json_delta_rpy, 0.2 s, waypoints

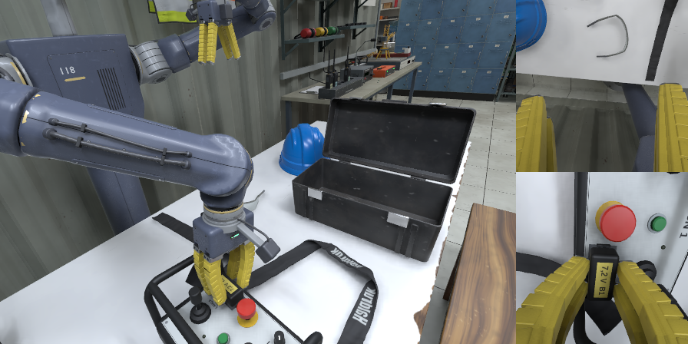R 694 -136 129, -2 -13 -99, -15 -98 13, 27. L 358 267 471, 0 0 -100, 17 -99 0, 110. Camera 965 -349 536, -56 69 -46, 80 60 -8

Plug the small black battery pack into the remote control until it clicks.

{"right": {"position": {"x": 0.0, "y": 0.0, "z": -0.2}, "rotation": {"roll": -0.1, "pitch": 0.0, "yaw": 0.0}, "grip": 0.37}, "left": {"position": {"x": 0.0, "y": 0.1, "z": 0.0}}}
